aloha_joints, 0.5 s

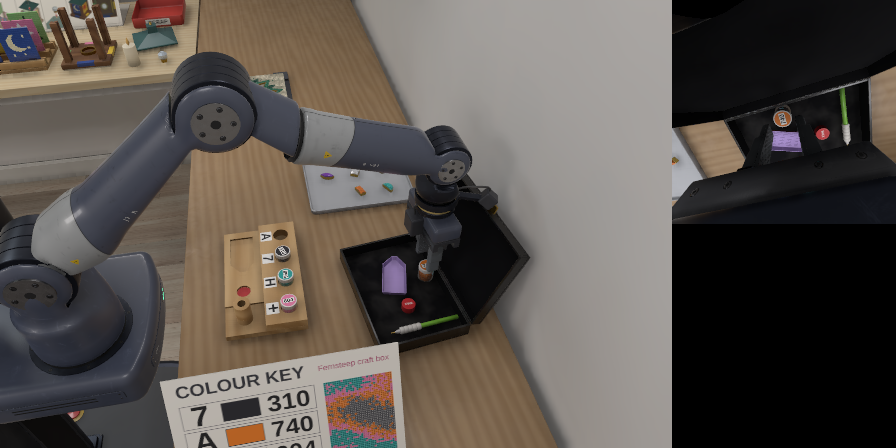R joints -2 57 51 1 71 -4, 662 25 66, 0 1 -100, 11 -99 -1, 35. Torso joints 429. Base. Camera 411 -554 758, 11 70 -70, 98 -17 -2
[-0.038, 1.002, 0.890, 0.009, 1.244, -0.076, 0.32, 0.429, 0.000, 0.000, 0.000]

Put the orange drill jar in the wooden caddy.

[-0.042, 1.026, 0.908, 0.004, 1.202, -0.070, 0.32, 0.429, 0.000, 0.000, 0.001]
